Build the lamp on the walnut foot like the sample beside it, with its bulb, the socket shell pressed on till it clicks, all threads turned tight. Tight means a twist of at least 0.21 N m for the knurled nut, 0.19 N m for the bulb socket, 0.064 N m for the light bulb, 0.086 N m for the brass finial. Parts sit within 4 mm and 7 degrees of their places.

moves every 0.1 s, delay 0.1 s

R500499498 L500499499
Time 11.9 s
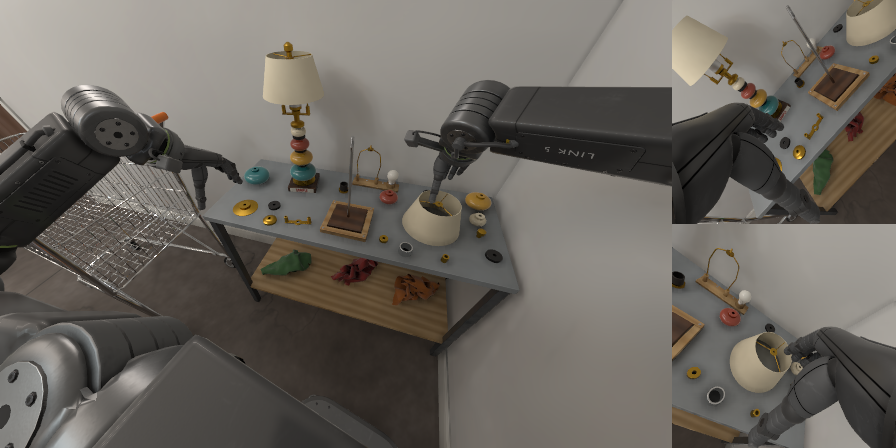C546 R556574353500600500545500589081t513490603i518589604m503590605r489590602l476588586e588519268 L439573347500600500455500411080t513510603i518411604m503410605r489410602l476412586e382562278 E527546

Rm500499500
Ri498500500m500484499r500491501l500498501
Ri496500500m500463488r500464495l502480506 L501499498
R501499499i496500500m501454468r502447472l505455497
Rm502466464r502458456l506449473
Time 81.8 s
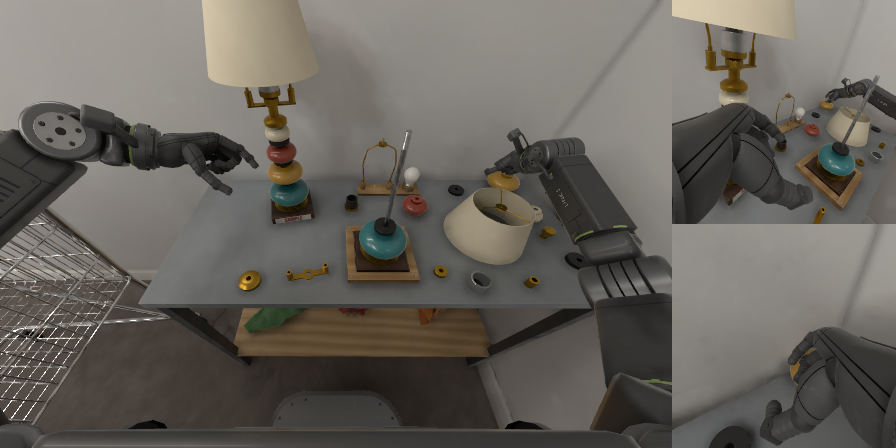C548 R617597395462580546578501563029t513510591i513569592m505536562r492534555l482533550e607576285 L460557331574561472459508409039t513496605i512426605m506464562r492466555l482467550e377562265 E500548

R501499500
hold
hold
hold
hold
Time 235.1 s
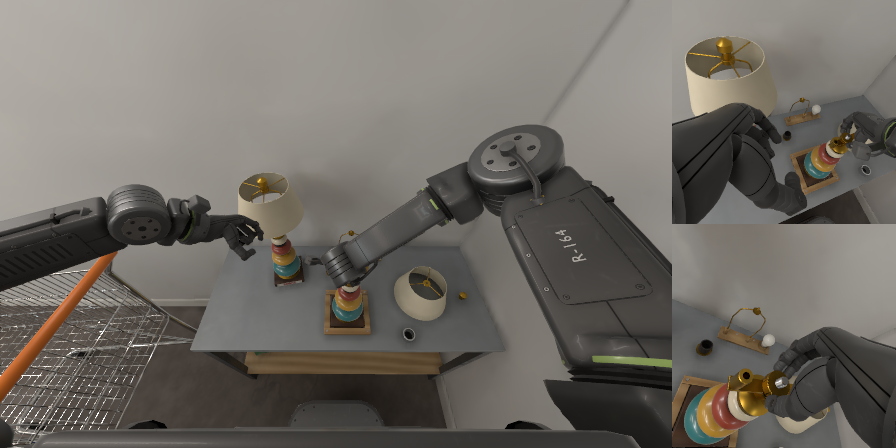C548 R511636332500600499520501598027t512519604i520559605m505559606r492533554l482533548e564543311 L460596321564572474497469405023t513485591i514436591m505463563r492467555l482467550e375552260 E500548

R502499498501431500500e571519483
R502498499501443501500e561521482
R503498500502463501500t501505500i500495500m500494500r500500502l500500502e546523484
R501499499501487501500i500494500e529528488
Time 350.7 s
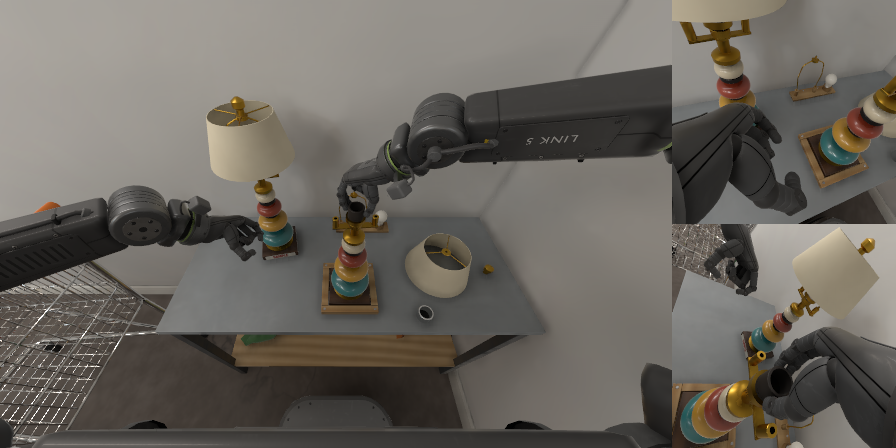C548 R511577332500600499422500563028t512518605i521559605m505559606r492534555l482533550e595514288 L460596322564572474497469405023t513485591i514436591m505463563r492467555l482467550e374552260 E500548

R500499498501566500500t502504499i499498499m500497498
R500499499502573500500t502509498i499495499m500495497r500500498l501500499
R501498500502576500500t502513497i499493499m499493497l501500498e433468505
R501498500502577500500i499494499r500500497
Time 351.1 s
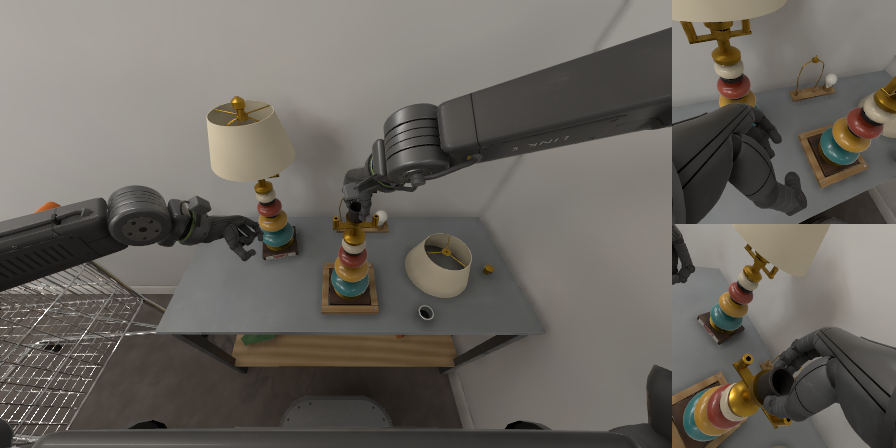C548 R511578332500600498480502598027t512519604i520559605m506559605r492534554l482533549e580502288 L460596322564572474497469405023t513485591i514436591m505463563r492467555l482467550e375552260 E500548

R501498499502578499500l501500498e421478503
R501499499501578499500t502513497m500494498r500500498l500500498e416480496
R501499499501578499500r500500498l500500498e415485491
R501498499501576499500e422493491
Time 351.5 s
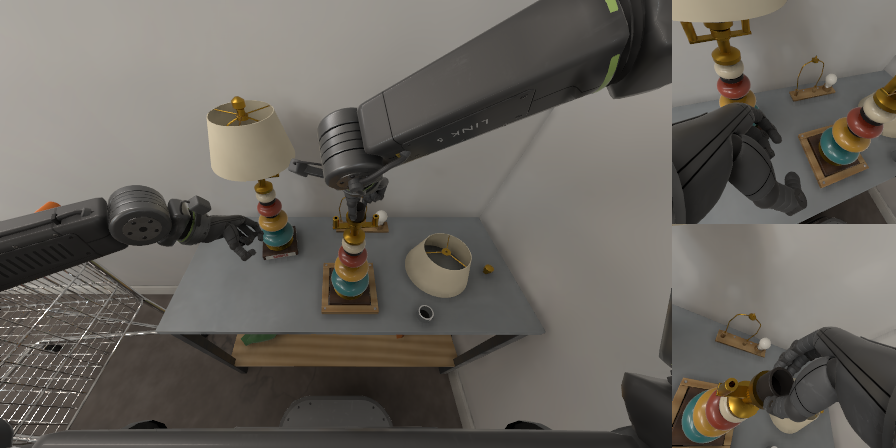C548 R511578332500600499559501581026t512518604i520557605m505557605r492534552l483533546e556495288 L460596322564572474497469405023t513485591i514436591m505463563r492467555l482467550e375552260 E500548

R500498499501564499500r500500498l500500498e435499491
R500498499501547499500t502511498i500497499m500496499e450501491
R500498499500522500500t501504500i500499500m500498500r499500500l501500500
R501498499500498500500t501499500i500501500m500500499r500500501l500500501e501501501
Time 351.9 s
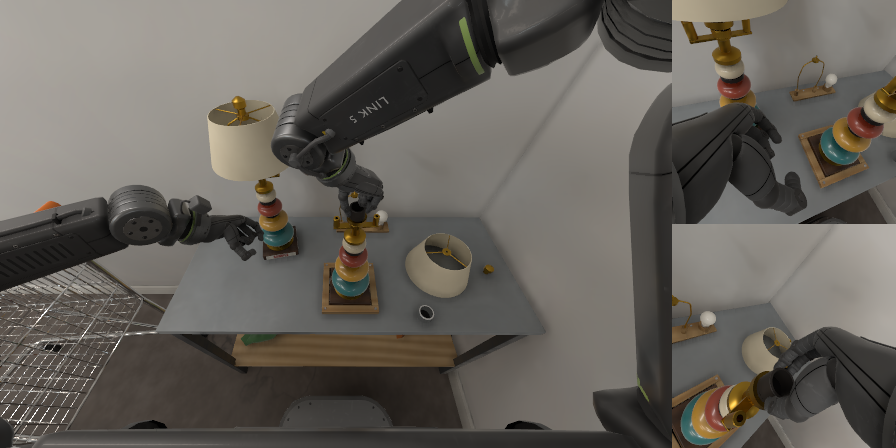C548 R512577332501600500596499527026t510518604i520557605m505558606r492533550l482533544e539495285 L460596322564572474497469405023t513485591i514436591m505463563r492467555l482467550e375552261 E500548

R501499499499471500500t501499500i500501500m500501499e528500506
R501500499500448500500t501498500i500502500m500501500
R501500499500433501500t501498500i500503500m500502500e558496502
R500499497500426501500m500502500e569502503
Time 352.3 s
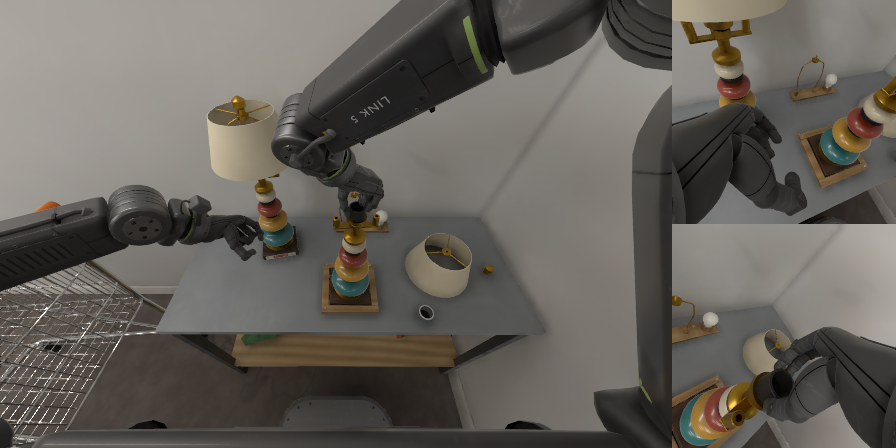C548 R512577332501600500578500562032t512515605i520560605m505560605r492534551l482533546e549493285 L460596322564572474497469405023t513485591i514436591m505463563r492467555l482467550e375552260 E500548

R500499497500424500500e579512506
R500499497500423500500
R501500498500423500500t500501500i500501500m500502500r500500502l500500501
R501499498500423501500r500500503e574530497
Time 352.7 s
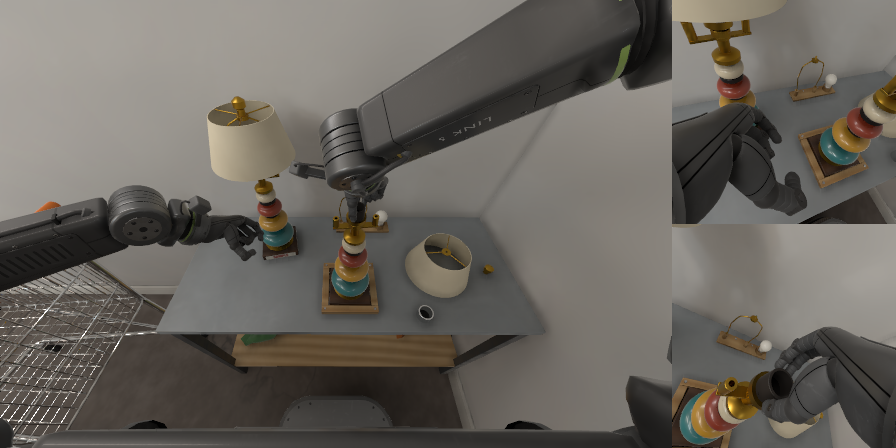C548 R511577332501600499507501600034t512515605i520562605m505561605r492533551l482533546e573498287 L460596322564572474497469405023t513485591i514436591m505463563r492467555l482467550e375552260 E500548

R501499498500423501500t501501500l500500501
R501499498501425501500r499500503l500500501e560546503
R502499499501437502500l500500501
R502499501501453502500t500502500i500498500m500498500l500500503
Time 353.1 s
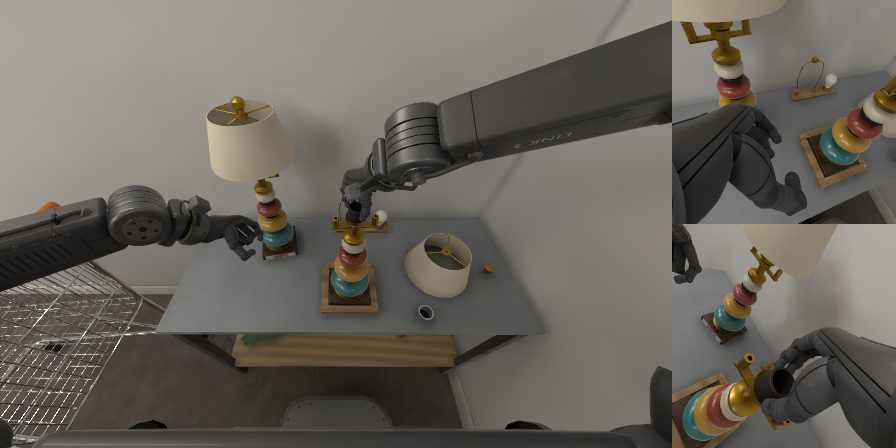C548 R511577331502600499440502580034t512516605i520562605m505563605r492533554l482533547e592510287 L460596322564572475497469405023t513485591i514436591m505463563r492467555l482467550e375552260 E500548

R502499501501477502500t500506500i500495500m500495500
R501499500500500501500i500495500
R500499498500526501500t500505500i499500500m500495500
R500500498500548500500t500501500i499499500m500499500
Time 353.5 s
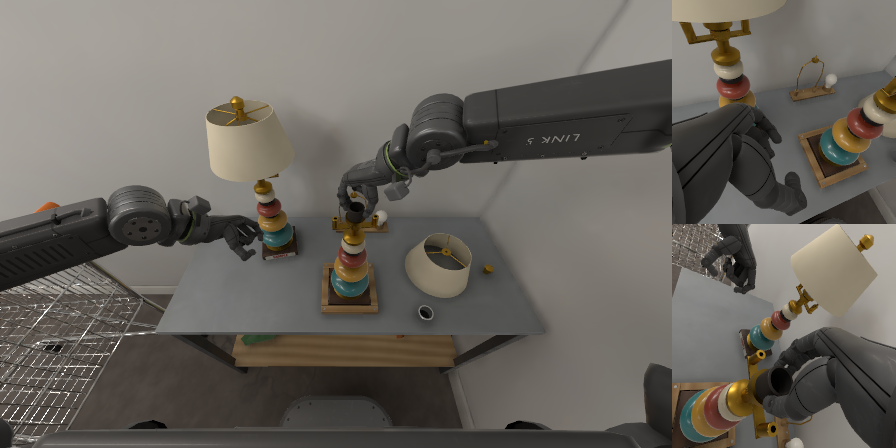C548 R511577332500600500422500563028t512519605i520560606m505559605r491533555l482533550e595513287 L460596321564572474497469405023t513485591i514436591m505463563r492467555l482467550e374552260 E500548

R500500498500563500500t501506499i499496499m500498499
R500500499501572500500t503510498i500493499m500495498r500500498l501500498
R500499500502576500500t503513497i499492498m500492497e435468506
R501498500502578500500r500500497
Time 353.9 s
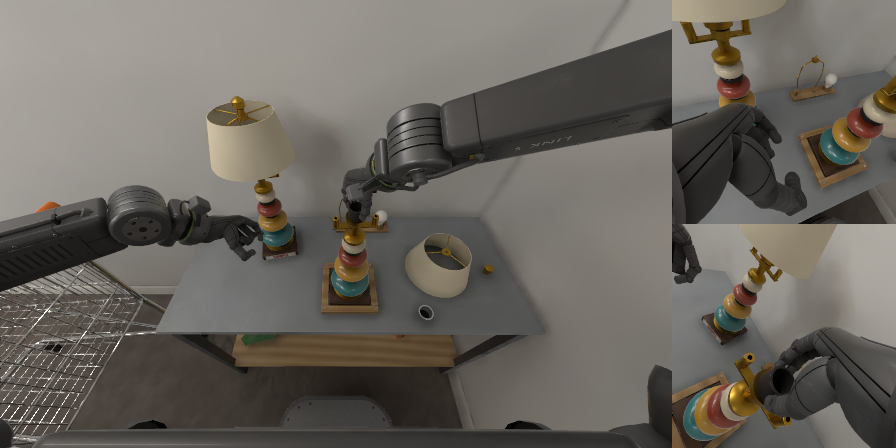C548 R511578331500600498475502597027t512520605i520559605m505559605r491533554l482533549e581502287 L460596322564572474497469405023t513485591i514436591m505463563r492467555l482467550e375552260 E500548

R501498500502578499500t503513497l501500498e423479505
R501498499502578499500r500500498e418480498
R501499499501578498500r500500498l500500498e414483491
R501498499501578499500e420492491
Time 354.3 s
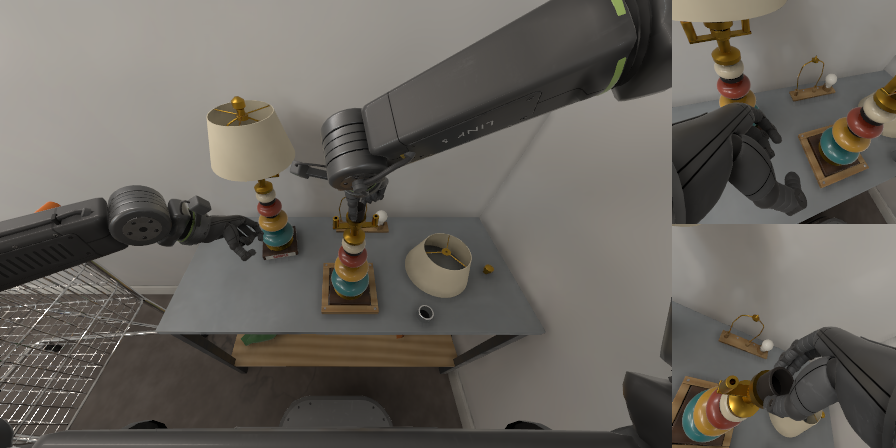C548 R511578332500600499555501583026t512519605i520558605m505558605r491533552l483533546e557496288 L460596322564572474497469405023t513485591i514436591m505463563r492467555l482467550e375552260 E500548

R501498499501567499500r500500498l500500498e432498491
R500498499501551499500t503513497i500495499m500495499e446500491
R501498499501527500500t501506499i500498500m500498500
R501499499501504500500t501500500i500501500m500500499r500500501l500500501e494501500
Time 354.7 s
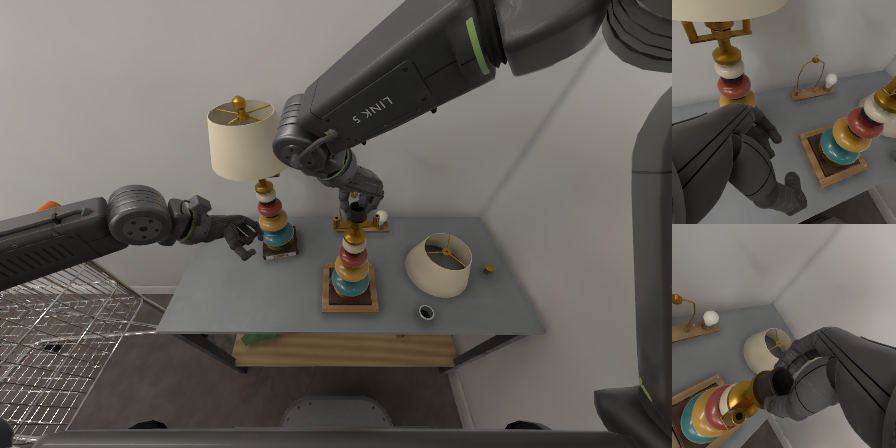C548 R512578332500600499596500529026t511519605i520558605m505558605r492533550l482533544e539495285 L460596322564572474497469405023t513485591i514436591m505463563r492467555l482467550e375551260 E500548

R502499499500476500500t501499500m500500499e523501506
R501499499500453500500t501498500i500502500m500501500
R501499499500436500500t501498500i500502500m500502500e555497502
R501499498500427500500t500498500m500503500e565500501
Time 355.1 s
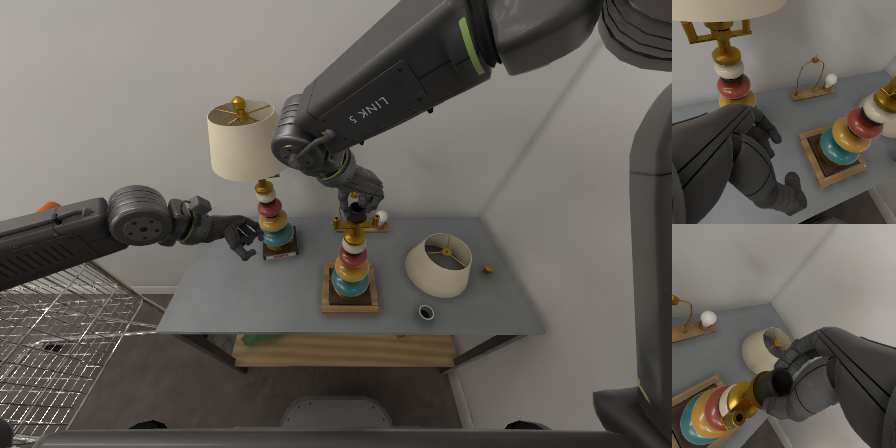C548 R512578332500600500586500552031t512516605i520560605m505559605r492533551l482533545e549494285 L460596322564572474497469405023t513485591i514436591m505463563r492467555l482467550e375552260 E500548

R500499497500424500500m500502500e577511506
R500499498500423501500
R501500498500423501500r500500501l500500501
R501500499500423501500i500501500r500500502l500500502e575529498
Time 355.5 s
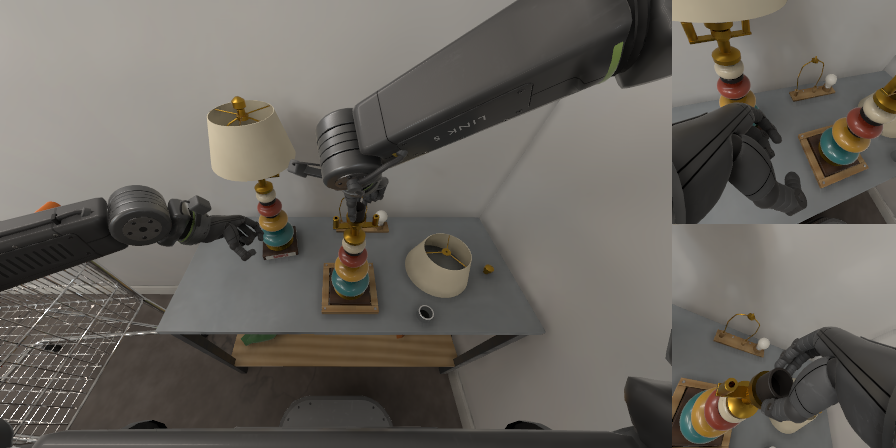C548 R511578332500600499521501598034t512515605i520561605m505562605r492533551l482533545e572498287 L460596322564572475497469405023t513485591i514436591m505463563r492467555l482467550e375552260 E500548

R501500498501423501500t500501500l500500503
R501499498501425501500m500501500r500500502e560543501
R501499499501434501500e550549507
R502498501501449502500r500500501l501500501
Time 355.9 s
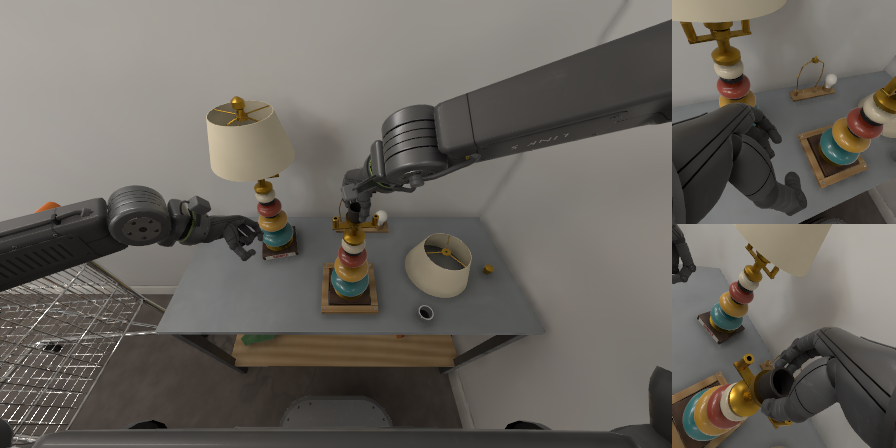C548 R511578331502600499436502577034t512516605i520562605m505562605r492533554l482533549e591509287 L460596322564572475497469405023t513485591i514436591m505463563r492467555l482467550e375552260 E500548

R502499501501467502500r500500501l501500501
R501499500500482502500
Rr500501501l500500501
hold
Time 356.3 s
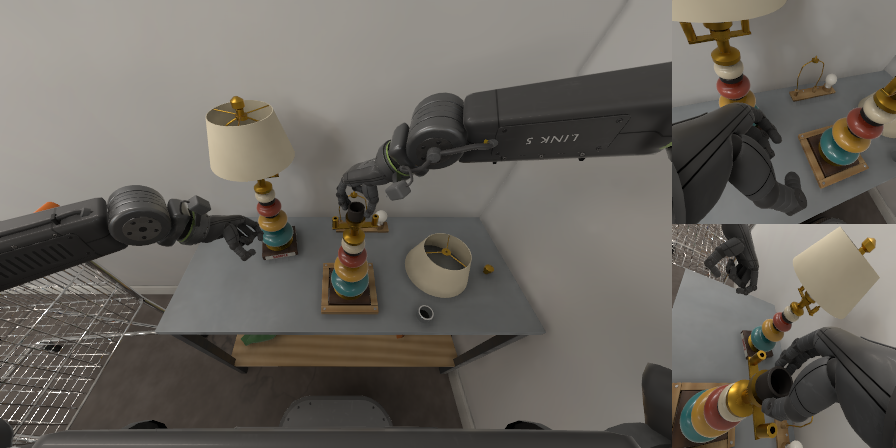C548 R511577332500600500417500556034t512516605i520562605m505563605r492533555l482533549e597517288 L460596321564572474497469405023t513485591i514436591m505463563r492467555l482467550e374552260 E500548

hold
R501500499
Rt500502499
R501500499500505500500t500507499i500495500m500495500
R501500499500513500500t500506500
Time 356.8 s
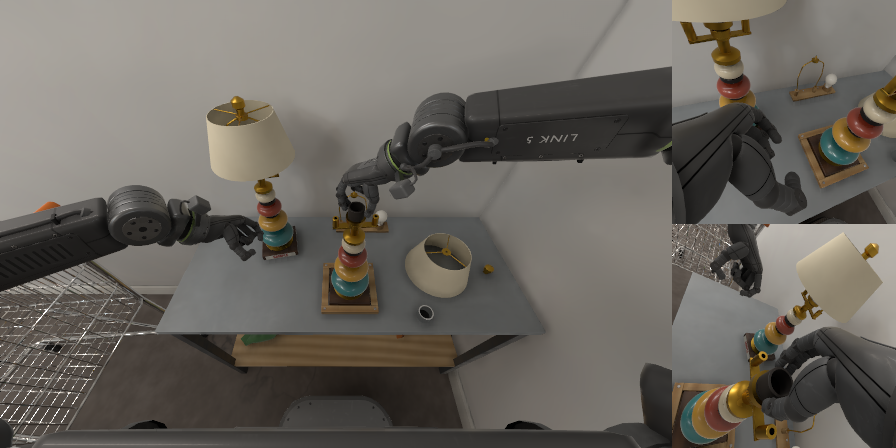C548 R511577332500600500416500555032t512517604i520562605m505562605r492534555l482533550e597517288 L460596322564572474497469405023t513485591i514436591m505463563r492467555l482467550e375552260 E500548

R501500498500529499500t500499500i500495500m500495500
R500500498500547499500t500501500i500499500m500499500
R500500499500562499500t501506499i499497499m500498499
R501499499501571500500t501511498i499495499m500495498r500500498l500500498e446460500
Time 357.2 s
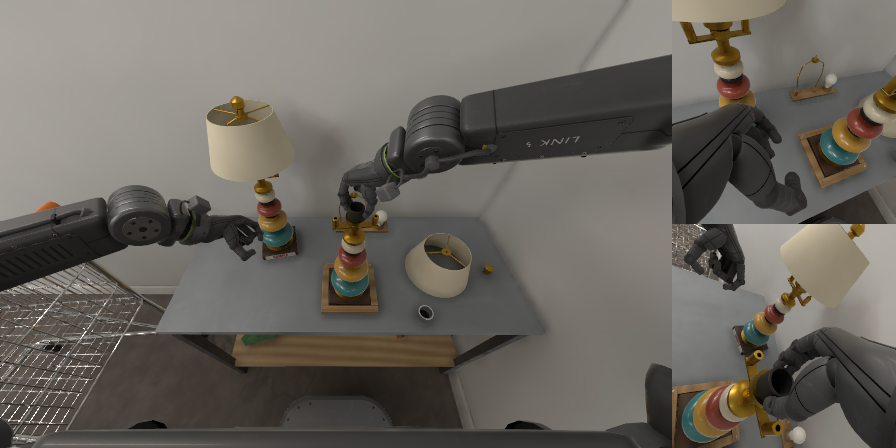C548 R511578331501600499438502578029t512518605i521559606m505560606r492534555l482533550e591509287 L460596322564572474497469405023t513485591i514436591m505463563r492467555l482467550e375552260 E500548

R501498500502575500500t502512497i499494498m500493497l501500498
R501498500503577500500m500493498r500500497
R501498500503578500500t502512497i499493498l501500498e426479506
R501498499502577499500i499494499r500500498e420480499
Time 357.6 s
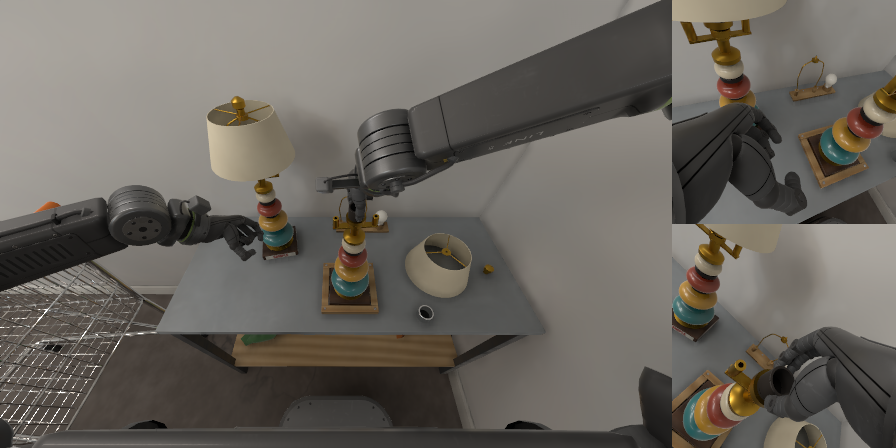C548 R511578332500600498513502599026t512519604i520558605m506558605r492534553l483533548e571499289 L460596322564572474497469405023t513485591i514436591m505463563r492467555l482467550e375552260 E500548

R501498499501577499500r500500498l500500498e415481491
R501498499501577499500e420490492
R501498499501569500500r500500498l500500498e430496491
R501498499501555500500e444500491
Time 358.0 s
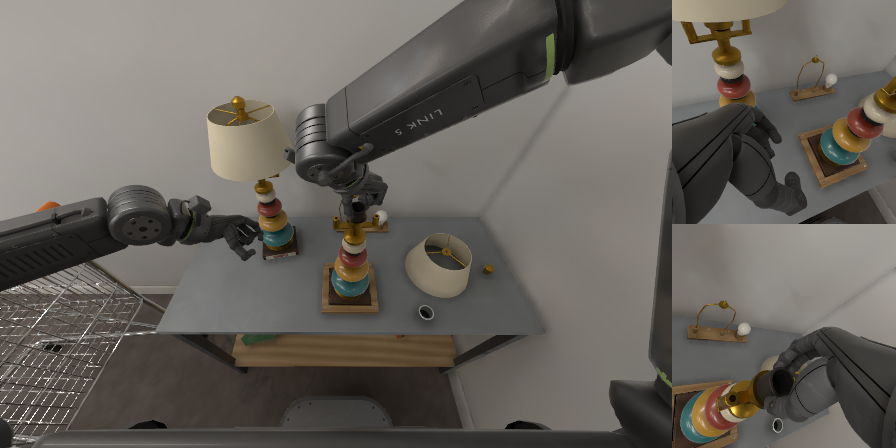C548 R512578332500600499582500557026t511519604i520557605m506558605r492533551l482533546e547495287 L460596322564572474497469405023t513485591i514436591m505463563r492467555l482467550e375552260 E500548

Rt501507499i499498499m500497499
R501498499501508500500t501500500i500501500m500499500r500500501l500500501e491501499
R502499498500481500500t501499500m500501500e519502506
R502499498500456500500t502498500i500502500
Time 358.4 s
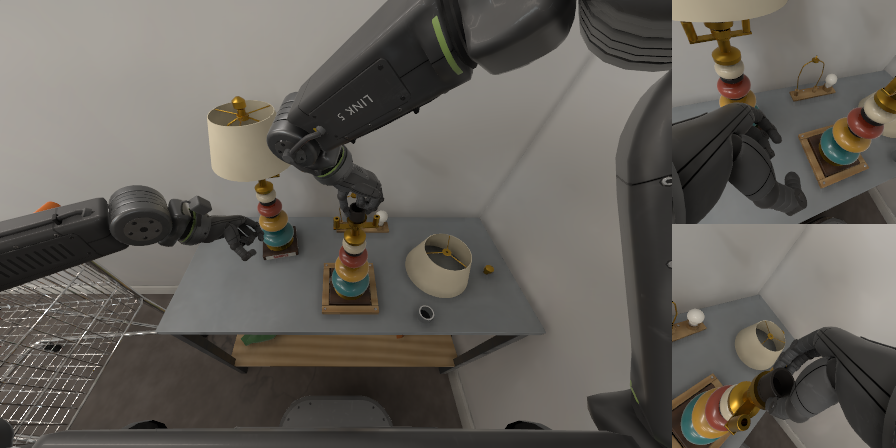C548 R512578332500600500596500526028t510518604i520558605m506559606r492533550l482533545e541495285 L461596322564572474497469405023t513485591i514436591m505463563r492467555l482467550e375552260 E500548

R501500499500438500500t501498500i500502500m500502500e553497502
R500499499500428501500i500502500m500502500
R500499498500425501500e576510506
R500499498500423501500
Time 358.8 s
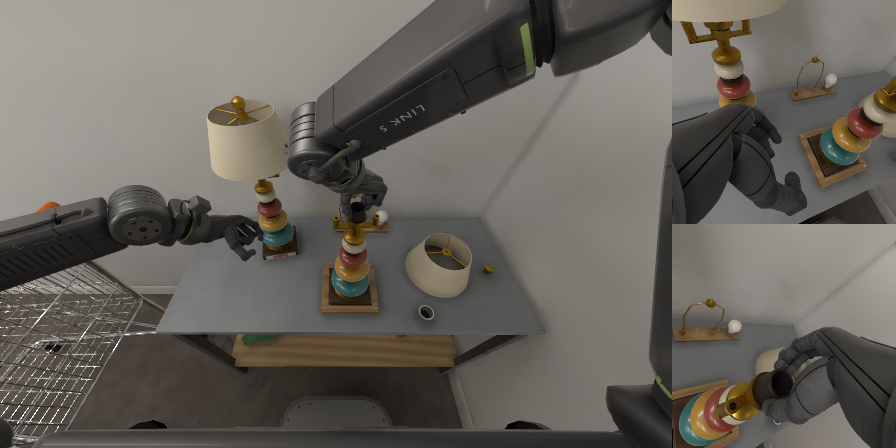C548 R511577332500600500554500584033t512515604i520561605m506561605r492533551l482533546e558494286 L460596322564572474497469405023t513485591i514436591m505463563r492467555l482467550e375552260 E500548

R501499498500423501500i500501500m500501500r500500501
R501500498500423500500t500501500r500500502l500500501
R501500498500423500500t501501500i500501500l500500503e569532497
R501499498501424501500r500500502
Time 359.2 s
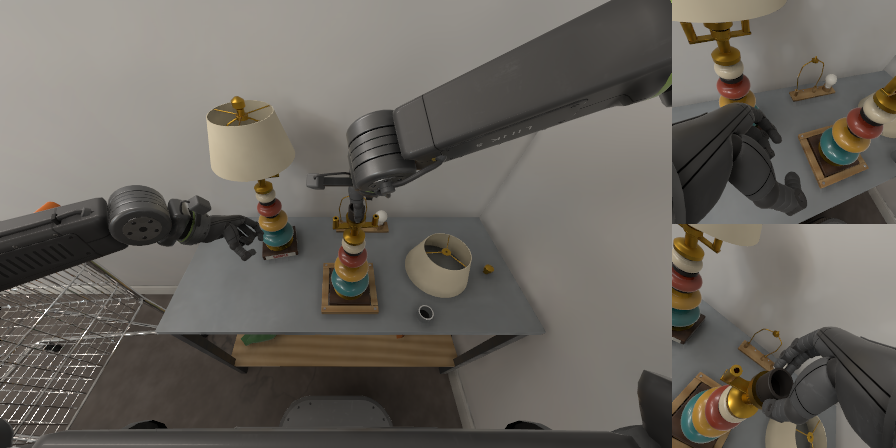C548 R511578332501600499484501599033t512516604i521561605m506562605r492533552l482533546e582502286 L460596322564572474497469405023t513485591i514436591m505463563r492467555l482467550e374552260 E500548

R501499499501431502500r500500502l501499502e553548505
R501499500501446503500i499501500l500500501
R502499501501467502500t500505500i499495500m499494500r500501502l500500501
R502499501501491502500i500496500
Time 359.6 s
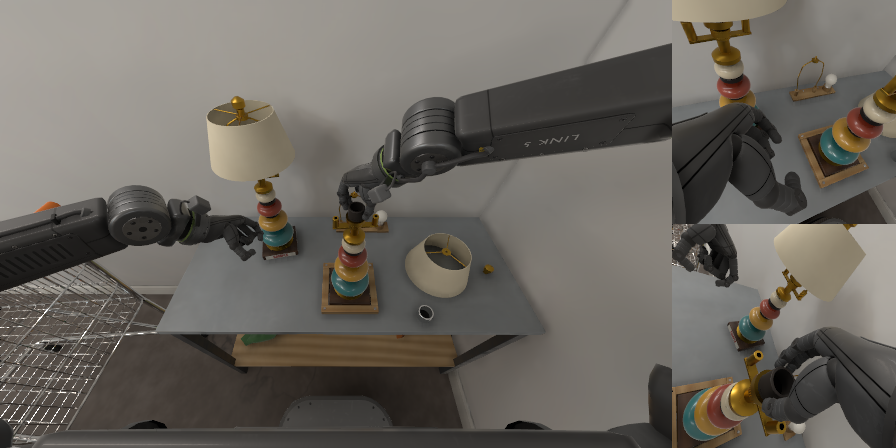C548 R511578331501600500424501565033t512516604i520562605m506562606r492533554l482533549e595514288 L460596322564572474497469405023t513485591i514436591m505463563r492467555l482467550e374552260 E500548

R500499499500515501500t500505500i500496500m500494500
R500500498500540500500t500502500i500499500m500498499
R500500498500558500500t501507498i499497499m500497498r500500499
R501499499501569500500t502511497i499495499m500494497r500500497l501500498
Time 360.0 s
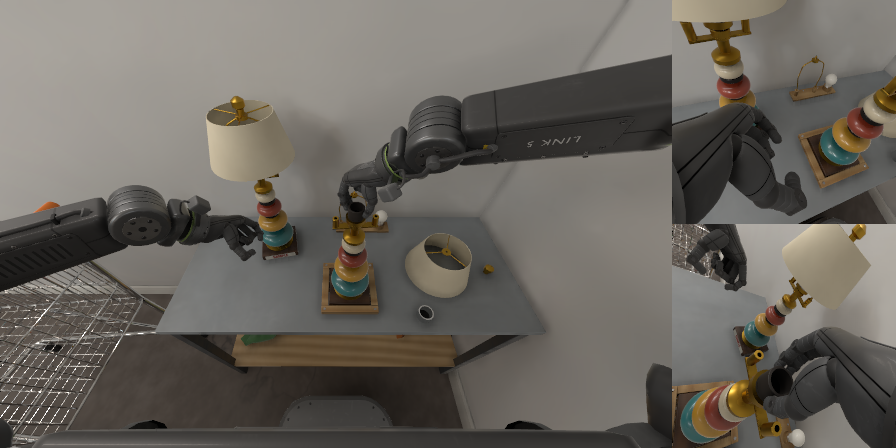C548 R511578331501600499435501576028t512519605i520560605m505559606r492534555l482533550e591509287 L460596321564572474497469405023t513485591i514436591m505463563r492467555l482467550e374552260 E500548

R501499500502575500500t503512497m500492497e439466505
R501498500502577500500t503510498i499494499r499500498l501500498
R501498500502572500500t506510498r499500498l500500498e431478506
R499498499502558500500t508511498m499495499r500500498l500500498
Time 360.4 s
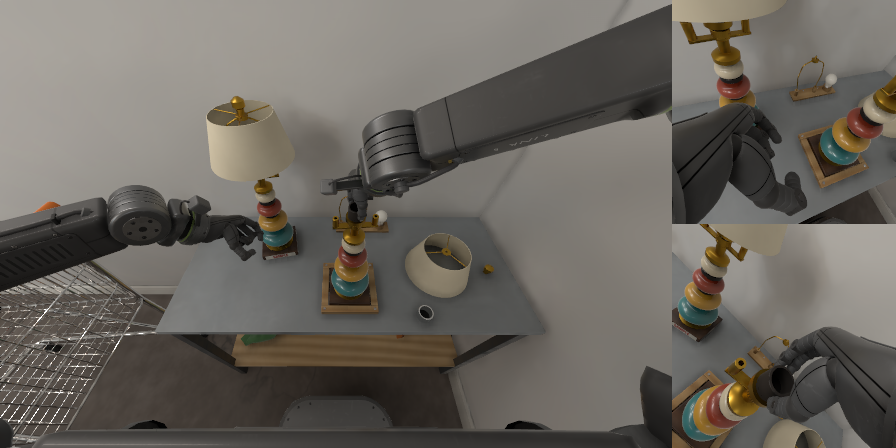C548 R511578332500600499508501600025t508520604i520559605m506557604r492534552l483533547e572500289 L460596322564572474497469405023t513485591i514436591m505463563r492467555l482467550e374552260 E500548

R499499499502538499500t505507499i499497499m500499500r500500499l500500499
R499499499501513499500t500501500i500501500m500503501r500500501l500500501
R500500500500488499500t499498500i500502500m501505501
R500500500499461500500t501497500i501503500m500505500
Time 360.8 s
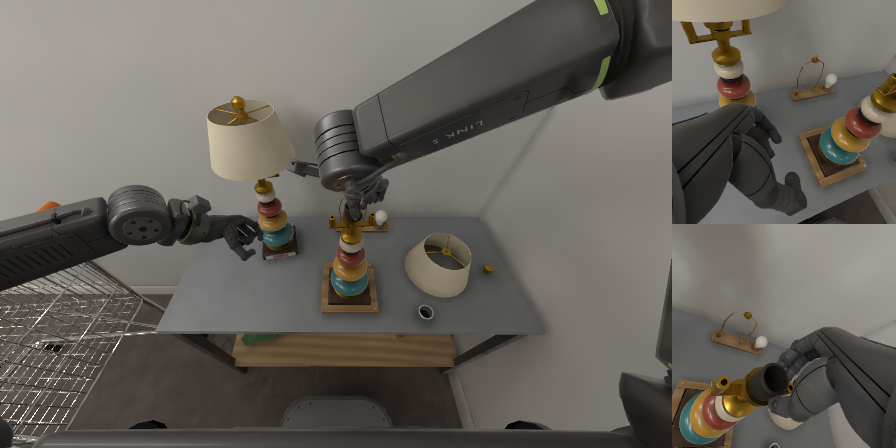C548 R511578332500600500545500589023t506521604i520558605m505555604r492534552l482533547e565498289 L460596322564572474497469405023t513485591i514436591m505463563r492467555l482467550e375552261 E500548

R501500500499442500500t502498500i500503500m500504500e555514495
R501499498500430500500t502499500
R502499498500425501500
R502499498501424501500t501500500i500501500e559534495
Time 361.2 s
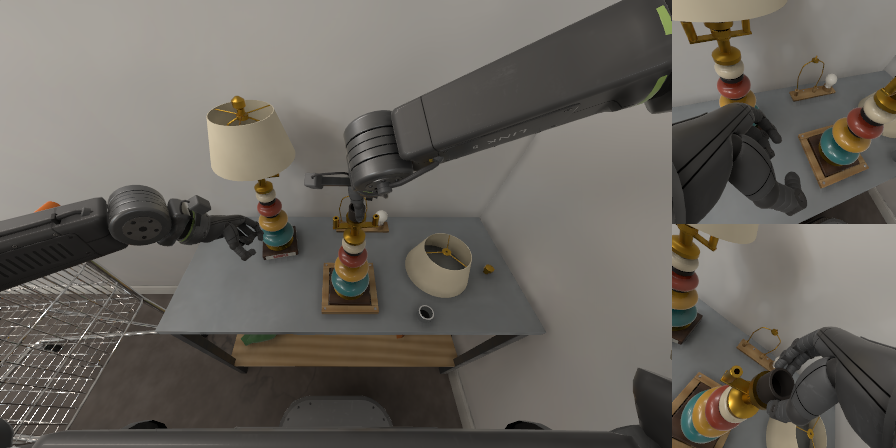C548 R511578332501600499478502598031t508517604i520562605m505560604r492534552l482533547e583503288 L460596322564572474497469405023t513485591i514436591m505463563r492467555l482467550e375552260 E500548

R501499499501429501500m500501500e551544502
R501499500502443502500
R501498500501462502500t504504501i500497501m500501501r500500503l500500503
R501499500501486502500i500496501
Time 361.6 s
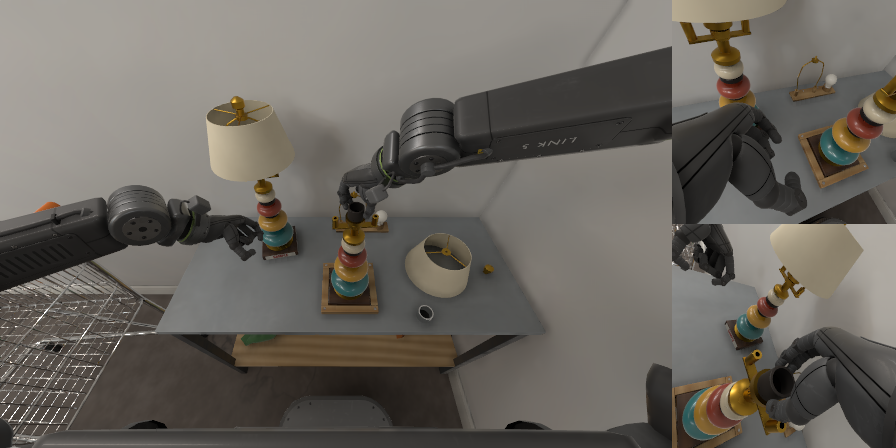C548 R511578331501600500425501566032t509517604i520562605m505561605r492534552l482533547e596515288 L460596322564572474497469405023t513485591i514436591m505463563r492467555l482467550e374552260 E500548

R500499499500510501500t503504501i500495500
R500499499500535500500t501502500i500497499m500499500
R500500498500555500500t501506499i499496499m500497499l501500499
R500499499501568500500t502511497i499494498m500495498r500500497l501500498
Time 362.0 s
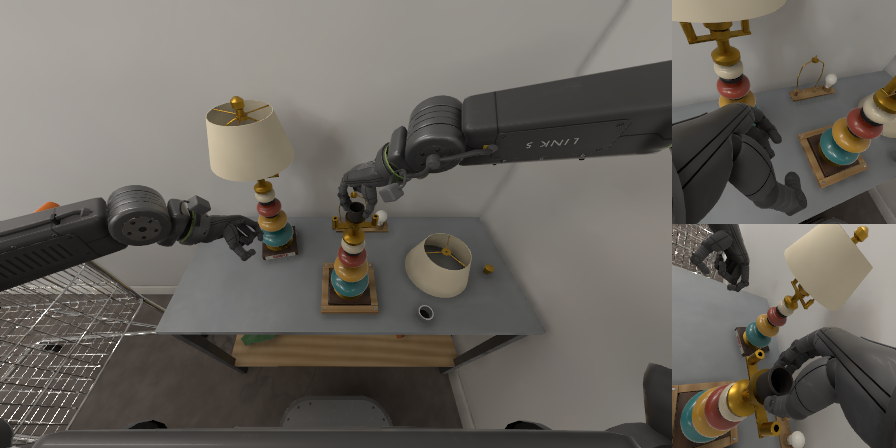C548 R511578331501600499433501574029t511519605i520560606m505561605r492534555l482533550e592511287 L460596322564572474497469405023t513485591i514436591m505463563r492467555l482467550e374552260 E500548

R500499500502574500500t502512496i499493498m500495498
R501498501502576500500t503512497i499491498m500494498l501500498e434471508
R501498500502574500500t505512497m500495499r500500498l500500498e426469502
R500498499502561500500t508512498r500500498l500500498
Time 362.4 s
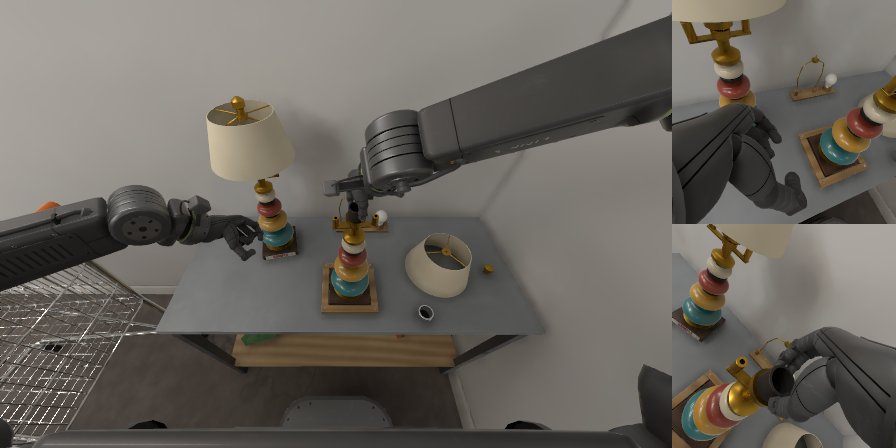C548 R511578332500600499504501600024t507521604i521558605m506557604r492534552l483533548e574501289 L460596322564572474497469405023t513485591i514436591m505463563r492467555l482467550e374552260 E500548

R499498498502543500500t507508499i499495499m500499500e451484498
R499499499501517500500t502502500i500499500m500502500r500500501l500500501
R499500500500493500500t500498500i500502500m500503500
R500500500499466500500t500497500i500504500m500503500
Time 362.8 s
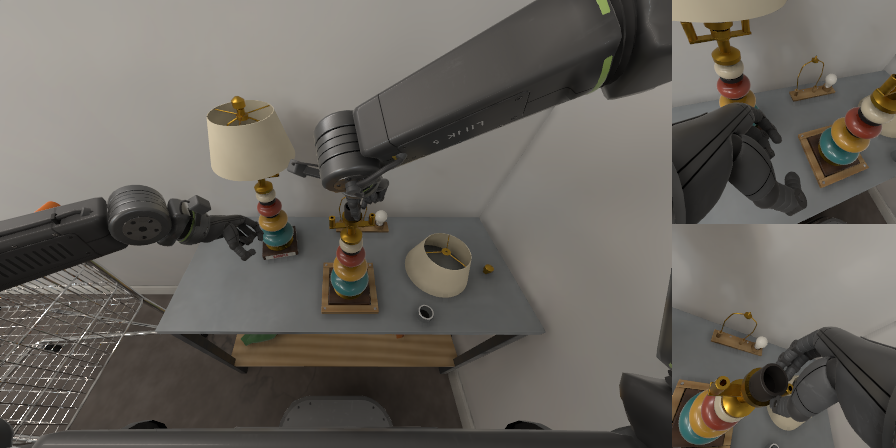C548 R511578332500600501544499590023t505521603i521557605m506557603r492534552l482533547e565497289 L460596322564572474497469405023t513485591i514436591m505463563r492467555l482467550e375552261 E500548

R501500499499445500500t501497500i500504500m500503500e551512496
R501499498499432500500t502499500m500502500
R501499498500426500500
R502499498500425501500t501500500e561533495
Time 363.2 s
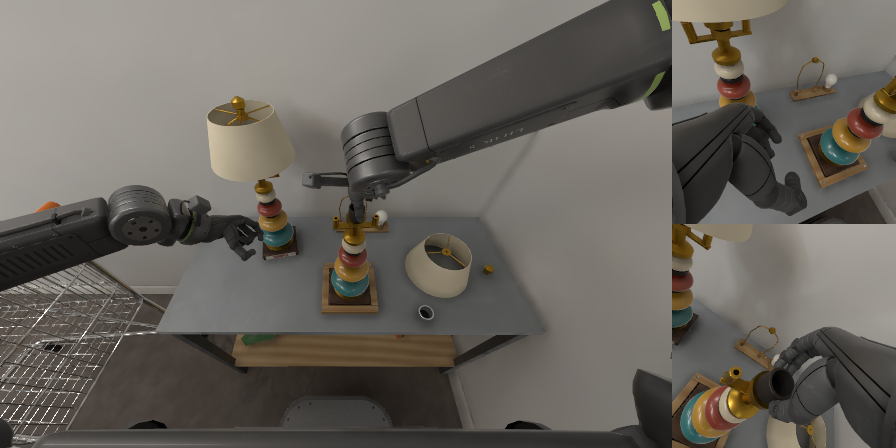C548 R511578332501600499492501600030t506518604i521561605m506560604r492534552l482533548e581502287 L460596322564572474497469405023t513485591i514436591m505463563r492467555l482467550e375552260 E500548

R501499499501427501500e554543501
R501499500501440502500e542546506
R501499500501455502500m500499500
R501499500501474502500
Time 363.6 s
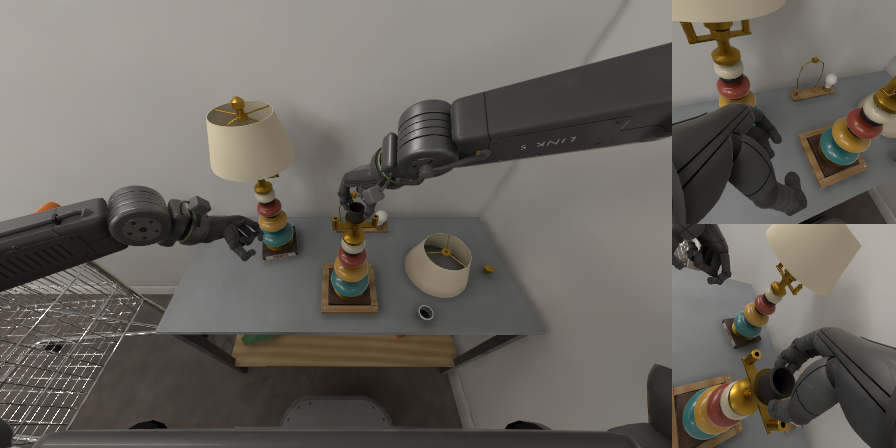C548 R511578331502600499427502568031t507518604i521561605m505561604r492534552l482533548e595515288 L460596322564572474497469405023t513485591i514436591m505463563r492467555l482467550e374552260 E500548

hold
R500499499500495501500
hold
hold
